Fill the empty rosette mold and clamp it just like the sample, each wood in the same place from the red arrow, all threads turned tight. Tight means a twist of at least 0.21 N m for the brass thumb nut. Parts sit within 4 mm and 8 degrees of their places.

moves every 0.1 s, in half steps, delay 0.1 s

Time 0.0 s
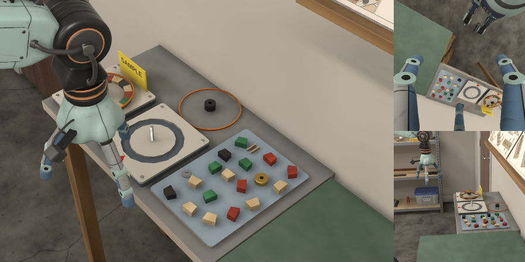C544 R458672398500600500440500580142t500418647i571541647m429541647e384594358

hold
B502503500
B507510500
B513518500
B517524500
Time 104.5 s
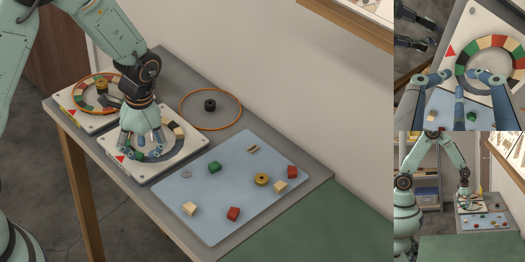C544 R465743477497600501580502560034t500475647i522512646m479512646e433609442

R570494406497528497500
R579506395497532497500
R581514392497532497500
R581516395499532496500
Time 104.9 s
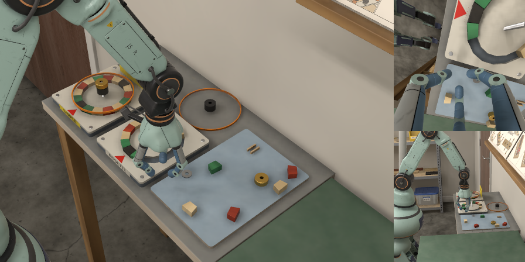C544 R479741459498600501590502543034t500475647i522512646m478512646e437608433

R565514418499526496500
R544510442497518497500
R521506470
R507504490499502499500
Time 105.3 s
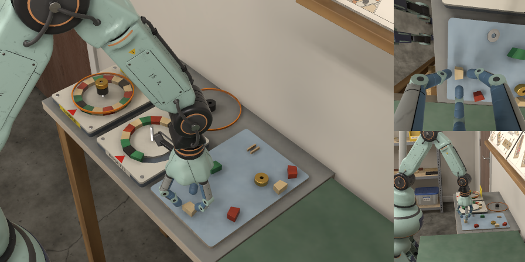C544 R493744441499600501597500525034t500475647i522512646m478512646e445611427

hold
hold
hold
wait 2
R501508501
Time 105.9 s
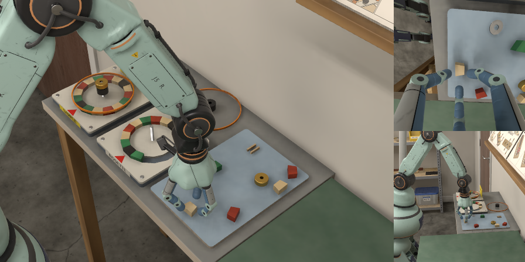C544 R494745439500600500597500524034t500475647i522512646m478512646e446611426

R500518503500498500500t500501500i499500500
R500522503t500504498i495497498m505498498
R501520501t500505500i496498500m504498500
R500512500t500502499i498499499m502499499
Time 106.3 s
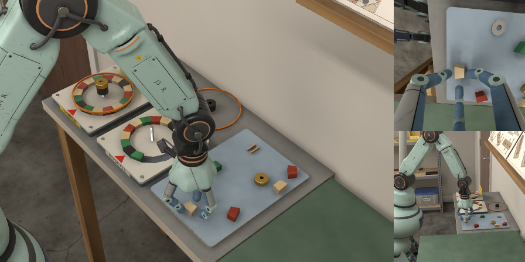C544 R494748440500600500597500524032t500476646i521512646m479512646e448613427

R500504500t500504499i495497498m505497498
R500502500t500500501i499500500m501500500
Rt500503499i496498499m503498499
Rt500503499i496497499m503498499
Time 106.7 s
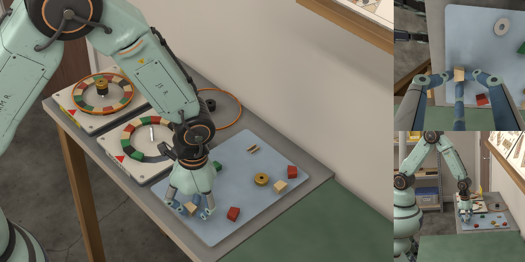C544 R494749440500600500597500525023t500480645i516510645m484510645e449614428

Rt500504498i495497498m504497498
Rt500503499m503498499
Ri497497499
Rt500503499i498496499
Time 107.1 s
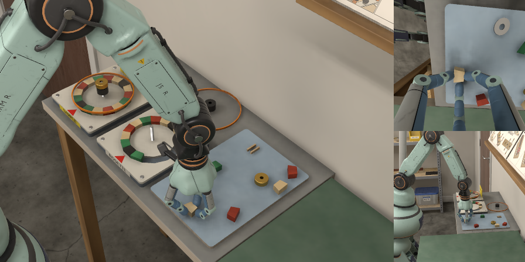C544 R494749440500600500597500525019t500481645i514510645m487507643e449614428

hold
R500498500t500504499m501500500
R500492500
R500484500
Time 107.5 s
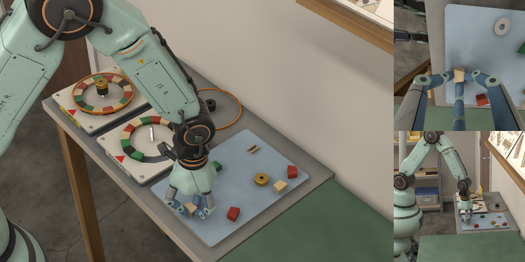C544 R494749440500600500597500525018t500481645i515510645m488507643e449614428

R497474503500498500500i496495498m501499500
R492468511499494499500
R476470538496478501500
R458476568492462503500
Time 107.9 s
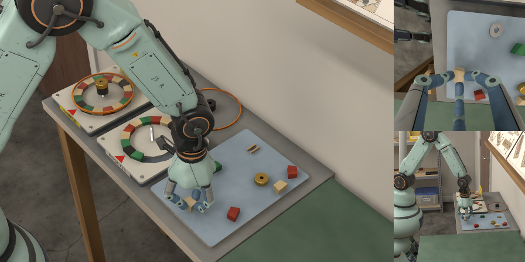C544 R493744441501600500596500527017t500481646i514510645m489507643e445611427

R445488592490448504500
R437500604490442504500
R436508605490440507500
R437510601492444509500
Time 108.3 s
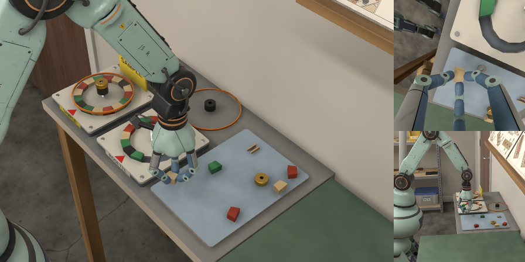C544 R482741459500600492581505558017t500481646i514510645m489506643e439610436

R451508581493456507500
R465506555497468506500
R482504527499484504500
R494502509
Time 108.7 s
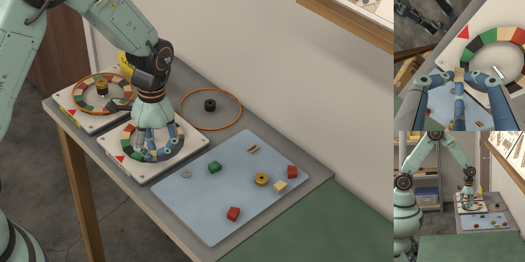C544 R471743476499599486556512582017t500481646i514510645m489506643e436613446

Ri497494498
hold
hold
hold
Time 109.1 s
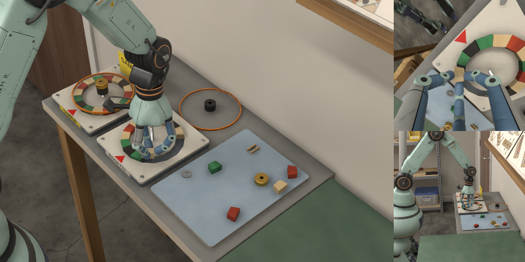C544 R471743478498599486554513583017t500481646i515509645m489506643e436613447

hold
R500504500501496499500
R500508500503492497500
R500512500
R500514500
